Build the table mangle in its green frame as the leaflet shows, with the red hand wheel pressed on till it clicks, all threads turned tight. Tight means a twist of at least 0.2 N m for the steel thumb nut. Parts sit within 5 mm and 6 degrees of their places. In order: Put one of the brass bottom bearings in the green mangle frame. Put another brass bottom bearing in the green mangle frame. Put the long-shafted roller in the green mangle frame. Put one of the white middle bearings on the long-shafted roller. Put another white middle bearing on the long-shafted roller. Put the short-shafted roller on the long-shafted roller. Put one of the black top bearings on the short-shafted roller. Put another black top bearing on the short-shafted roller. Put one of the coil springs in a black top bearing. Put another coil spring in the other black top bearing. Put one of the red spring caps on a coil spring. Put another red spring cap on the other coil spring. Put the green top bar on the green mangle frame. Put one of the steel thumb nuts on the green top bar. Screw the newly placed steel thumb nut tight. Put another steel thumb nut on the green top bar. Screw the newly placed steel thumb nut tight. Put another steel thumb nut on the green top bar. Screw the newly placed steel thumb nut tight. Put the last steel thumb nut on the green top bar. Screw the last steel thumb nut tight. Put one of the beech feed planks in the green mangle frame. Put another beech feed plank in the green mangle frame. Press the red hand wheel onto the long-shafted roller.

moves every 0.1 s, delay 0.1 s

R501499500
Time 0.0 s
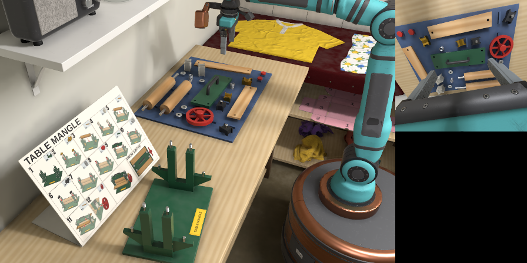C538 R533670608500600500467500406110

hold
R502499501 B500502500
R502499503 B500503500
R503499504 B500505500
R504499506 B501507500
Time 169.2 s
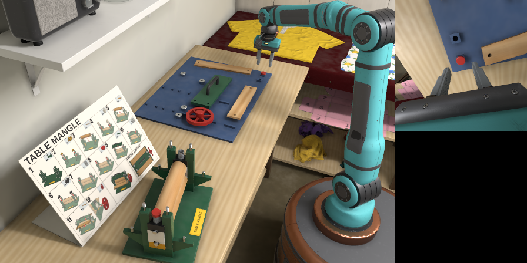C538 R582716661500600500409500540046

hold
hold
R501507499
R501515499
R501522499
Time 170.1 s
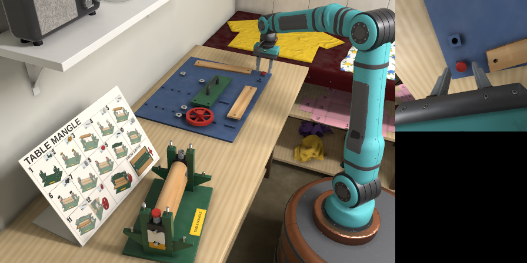C538 R582726660500600500409500540046

hold
hold
R500499499500499500466
hold
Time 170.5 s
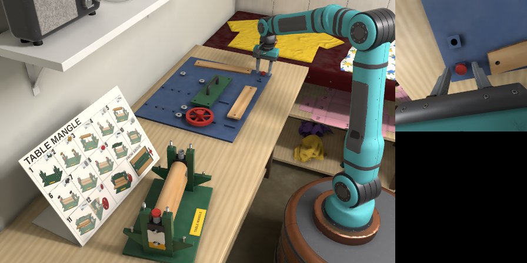C538 R582728660500600500409500540044

hold
R501498499
hold
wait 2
R500489499
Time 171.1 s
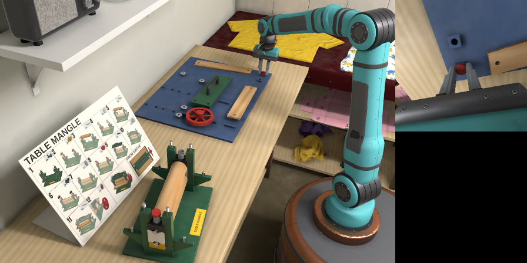C538 R582728660500600500408500540022

R500480498
R497474493501499500500
R494475485501497500500
R486477470500494500500
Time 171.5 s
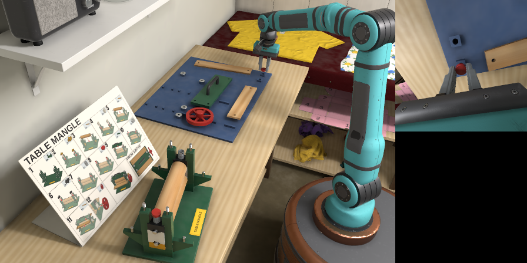C538 R581721659500600500408500538022

R480476457500491500500
R475477447500489501500
R473478443500488501500
R472480441499487501500
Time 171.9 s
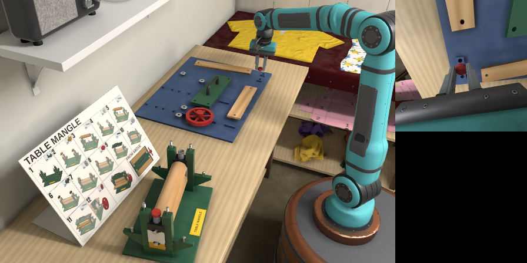C538 R573713642500600501404500527022

R471481440499486500500
R471481440499485500500
R471482439499484500500
R471483440499483501500
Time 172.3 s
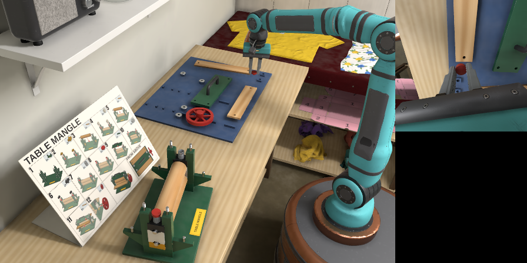C538 R564707624500600500401500512022

R471484439500482501500
R471484439500482501500
R470484439500482500500
R470484440499482500500
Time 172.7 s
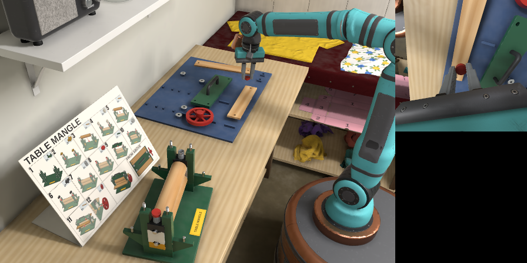C538 R554702602500600501401500489022

R470485440499481500500
R471485439499481501500
R471486439499481501500
R471486439499481501500
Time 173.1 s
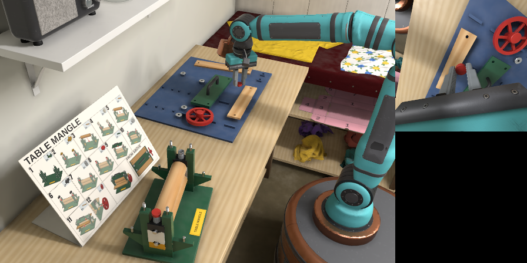C538 R543697581500600501406500467022

R470486439499481500500
R470486439499480500500
R470487439499481500500
R470487439499481501500
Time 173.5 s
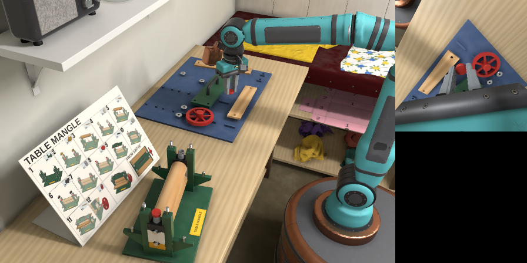C538 R533692560500600501416501445022

R470487440499481501500
R470488439499481500500
R470488439499481500500
R470489439499482500500
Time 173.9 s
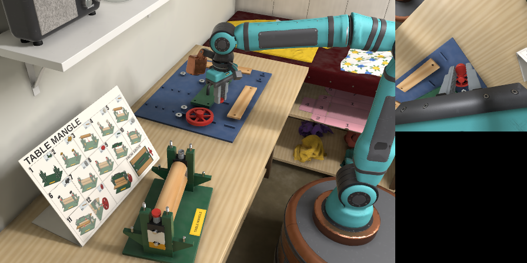C538 R522688538500600501431500427022

R470489439499483501500
R470490439499483500500
R470490439499484500500
R469491439499484500500
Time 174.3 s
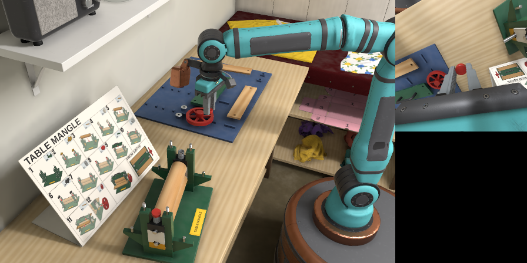C538 R512685516500600501448500414022

R469491439499485500500
R470493439499485500500
R470494440499486500500
R471497442499488501500
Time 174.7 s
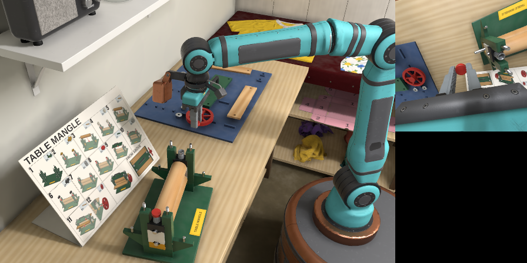C538 R501682495500600500465501406022

R473499447499490501500
R480504459499492500500
R487506472499495500500
R493506486
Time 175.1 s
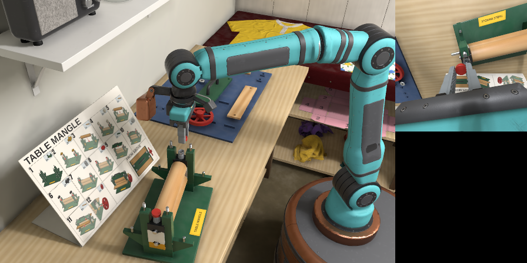C538 R492682477500600500477500403022

hold
hold
hold
R501499501500499500500
hold
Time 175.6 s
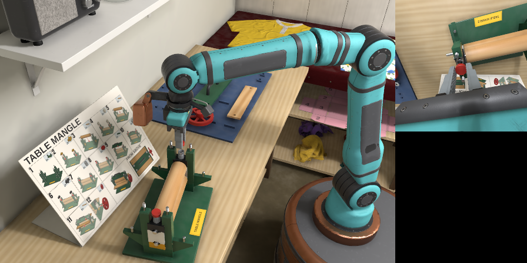C538 R491684474500600499478499402022

R502502501500500500506
R502508502500500500500
R502513502
R501513502501500500506
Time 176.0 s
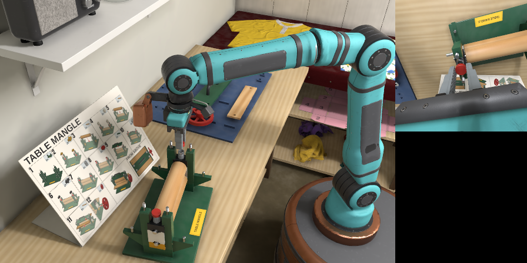C538 R491685475500600499479500402022

R501511501
R501508501
R501506500
hold
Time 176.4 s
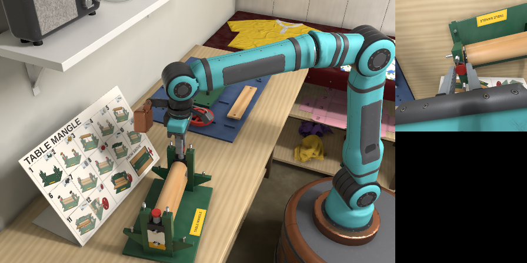C538 R491690475500600500479501402023

hold
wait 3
R502499502
R502499503
hold
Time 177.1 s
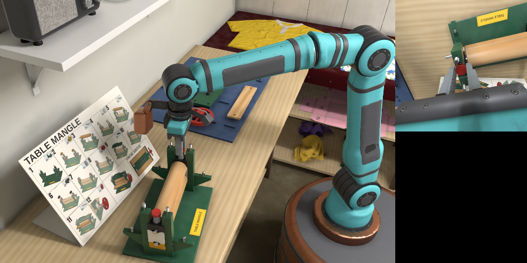C538 R491691475500600500479500402023

hold
hold
R502499500500500500514
hold
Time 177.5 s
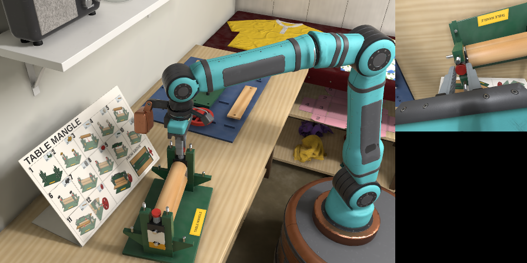C538 R491691475500600500479500402028

hold
R501498501
R501497501
R501489501
R501479501
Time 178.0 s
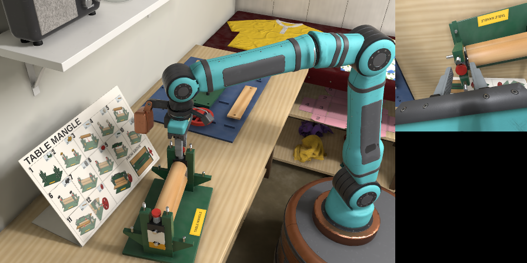C538 R491691475500600500479500402037

R502472502
R503472506500501501500
R505478518499504501500
R508485532499508500500
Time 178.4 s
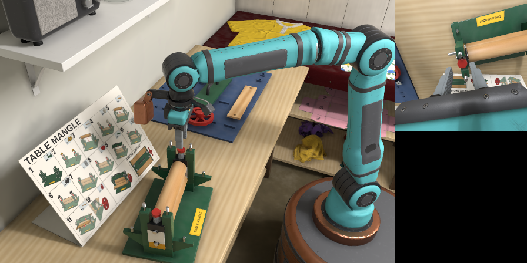C538 R492681477500600500477500403037

R511492548499512500500
R513497557500515500500
R514499563500518500500
R515502564500519500500
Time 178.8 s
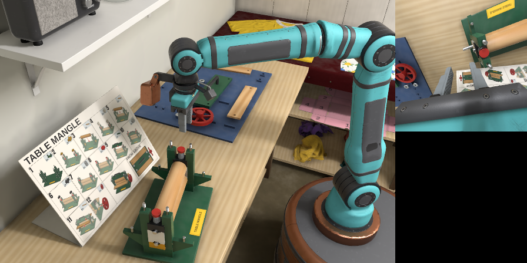C538 R495680493500600499464499407037

R515503564500521500500
R515505564500521500500
R514506562500522500500
R514507561500522500500
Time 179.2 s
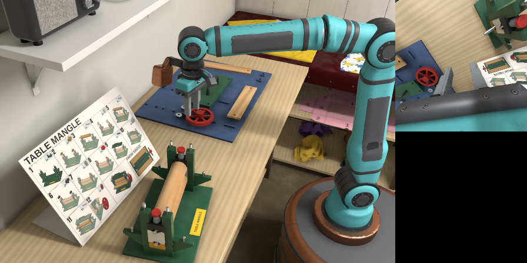C538 R499681516500600498441498419037

R513507559500522500500
R513507557500522500500
R513507556500522500500
R513507555500522500500
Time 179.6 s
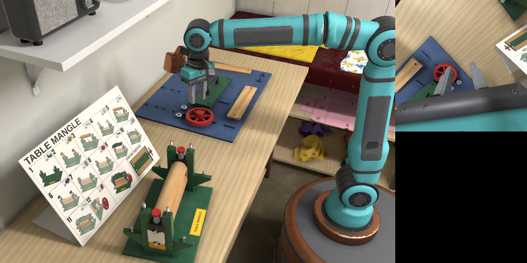C538 R504684536499600497421498438037

R512508555500522500500
R512509555500522500500
R512509555500522500500
R513509555500522500500
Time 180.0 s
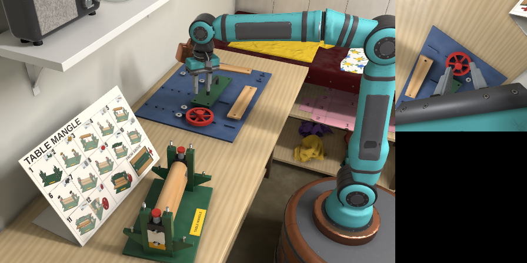C538 R508688556498600497407497462037

R513509555500522499500
R513510556500522499500
R512511558500522499500
R513513559500522499500
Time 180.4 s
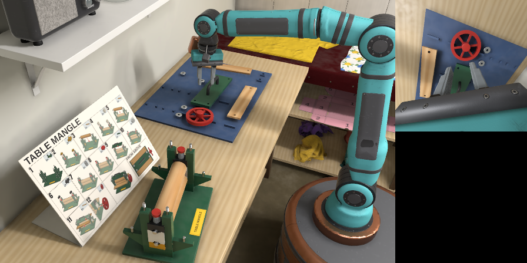C538 R512691576498600496401498489037

R513514560500521499500
R514515561500521500500
R513516562500520500500
R514518561500519499500
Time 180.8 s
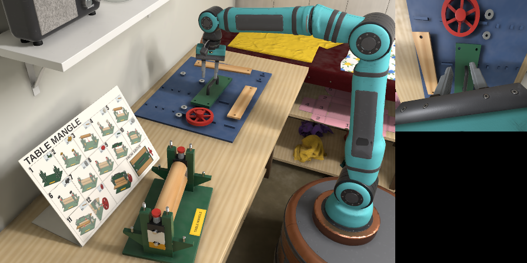C538 R517697601497600496402498518037

R512519557500517499500
R511521550500514499500
R508519537500511500500
R506517523500507500500
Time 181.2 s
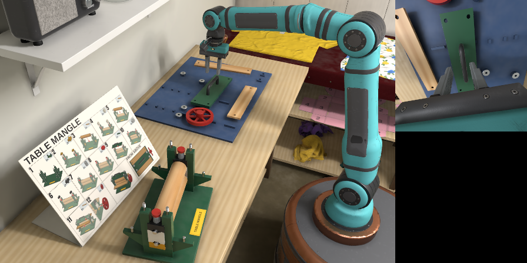C538 R520704618498600495406499535037

R503510510
R502504503501501500500
hold
hold
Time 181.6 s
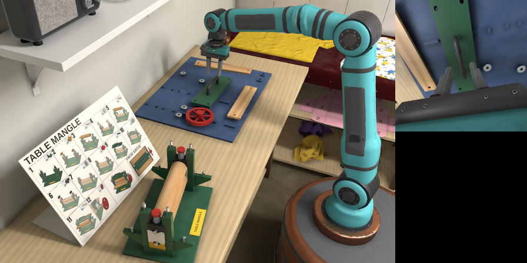C538 R522708622497600495408499539037

hold
hold
hold
R500499498
R499499497
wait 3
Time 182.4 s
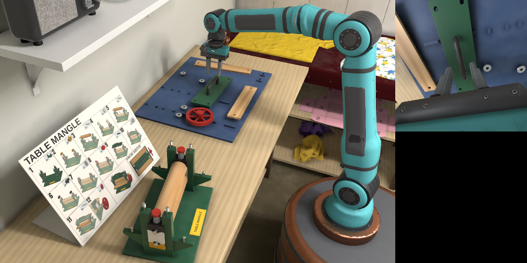C538 R521708622497600496408499539037

R501506498
R501514498500501500500
R501521498
R501522499
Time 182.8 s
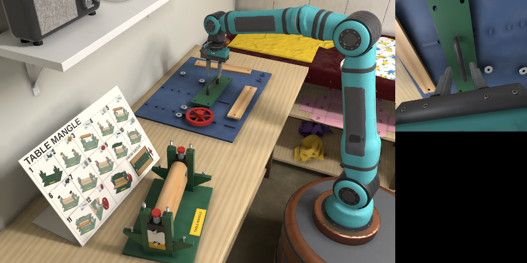C538 R521711622497600495408499540037

R501519499
R501515499
R500508499
R500502499500500500500
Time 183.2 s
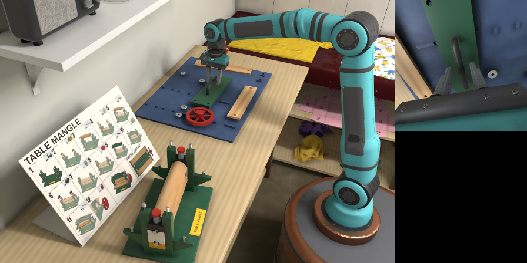C538 R521718622497600495408500540037

hold
R501498499500500500463
R501499499
hold
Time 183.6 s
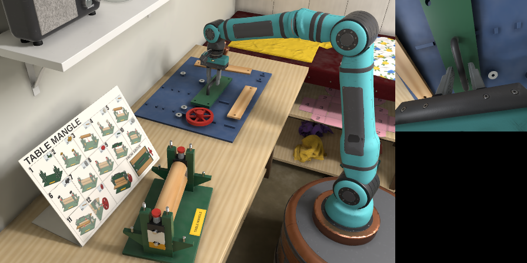C538 R521719622497600495408500540013

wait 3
R500489499
R500479497
R499469491
R498465482
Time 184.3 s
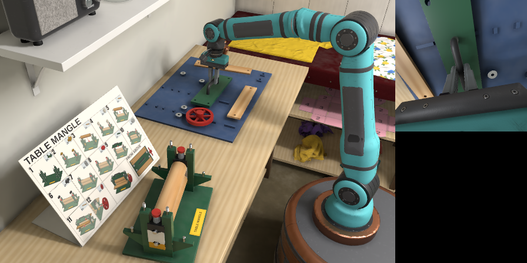C538 R521717622498600495408500540013

R494461468501499500500
R491460455
R488459445501498500500
R488463441500498500500
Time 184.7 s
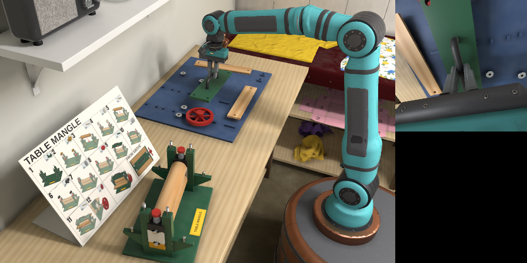C538 R519705612498600496408500540013

R488465440500498500500
R488467439500498500500
R488469438500498500500
R487470437500497500500
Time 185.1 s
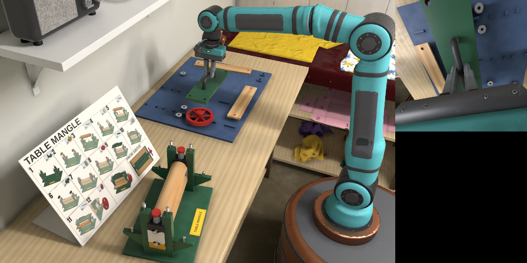C538 R515693591499600496407500538013

R487472436
R487472436500498501500
R487474436500498501500
R487475436500497500500
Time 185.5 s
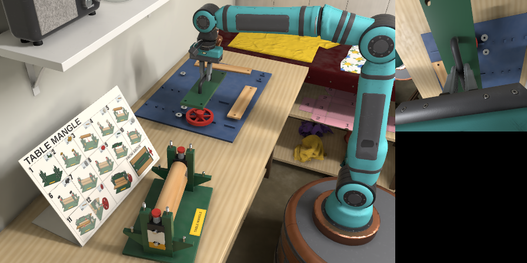C538 R510684569499600497406500535013

R486477435500497500500
R486478434500497500500
R486479434
R487480434500498500500
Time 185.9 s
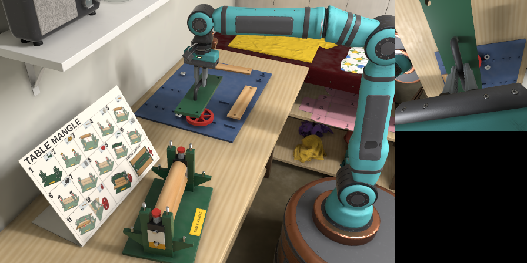C538 R505677546499600498405500532013

R487481434500497500500
R487482434500497500500
R487484434500497500500
R486485434500498500500
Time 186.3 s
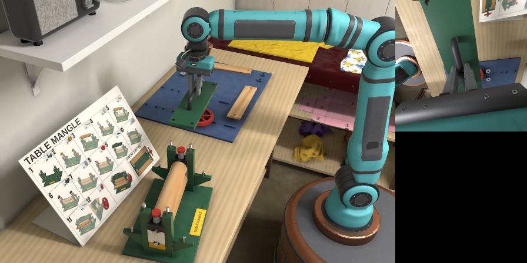C538 R500670520499600498404500529013

R486487434500498500500
R486488433500498500500
R486489433500497500500
R486491433
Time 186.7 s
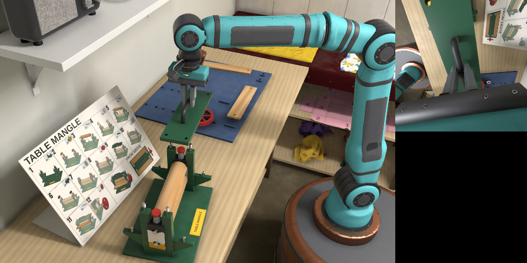C538 R496667499499600499404500527013

R486493433500498500500
R486495433500498500500
R486498433500498500500
R486501434500498500500
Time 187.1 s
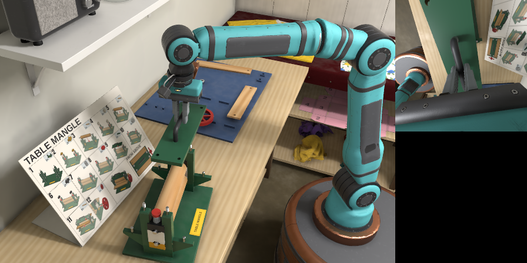C538 R491665475500600500403500525013

R487504437500498500500
R488507442
R491510456
R495511471499499500500
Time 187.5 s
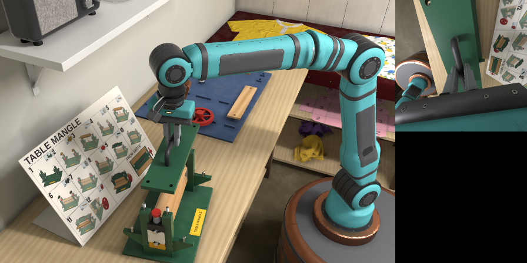C538 R485668450500600500403500522013

R498507486
hold
hold
hold
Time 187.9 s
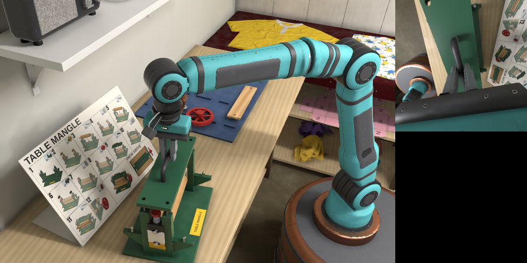C538 R484671444500600500402500522013

hold
hold
R501496502
R502496503
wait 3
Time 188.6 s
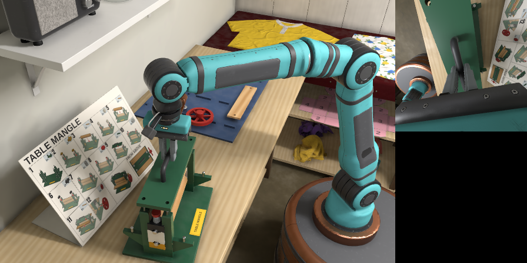C538 R484672445500600500402500522013

hold
R501497500
R501499500
R501501500500500501500
R502502500
R502501500
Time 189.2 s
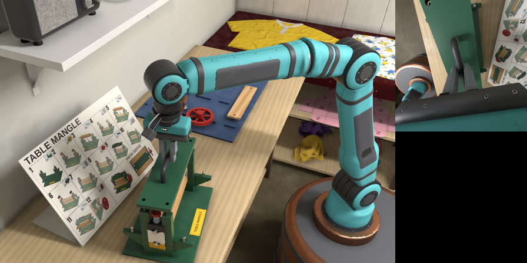C538 R484673445499600500402500522013

R502501500
R501501501
R501502501
R501502501
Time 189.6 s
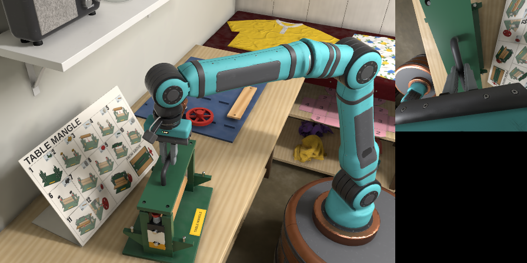C538 R484675445499600500402499522013

R502502501
R502502501
R502502501
R501502500
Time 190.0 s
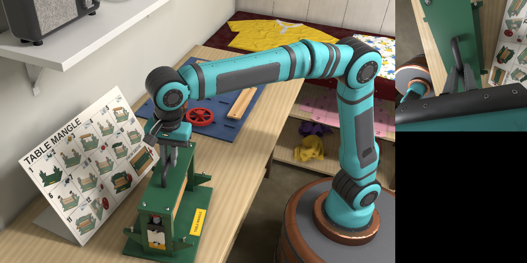C538 R484677445499600500402499522013

R501501500
R501499500
hold
hold
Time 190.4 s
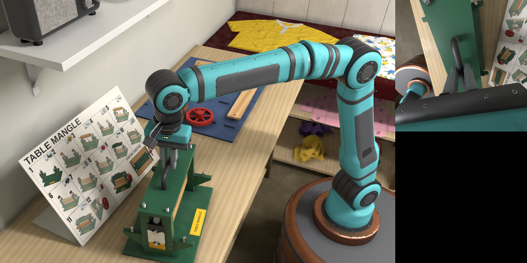C538 R484679445499600500402499522013

R501499501500500500516
hold
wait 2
R501495501
R502485501
